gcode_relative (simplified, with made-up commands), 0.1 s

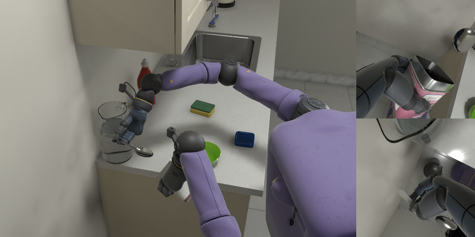R 665 -263 214, 59 79 -13, -6 -12 -99, 0, tips 17 35 104, 26 46 105, 7 46 105. L 487 -120 171, -32 -59 -74, -67 -40 62, 67, tips 16 0 106, 26 -83 106, 7 -83 106. Camera 551 641 929, -7 -81 -58, -100 8 0

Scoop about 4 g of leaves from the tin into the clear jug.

T1 G91 G1 X-1.0 Y1.5 Z-0.9
T2 G91 G1 X0.1 Y0.4 Z0.0 A0.0 B0.0 C-0.2 S52.8
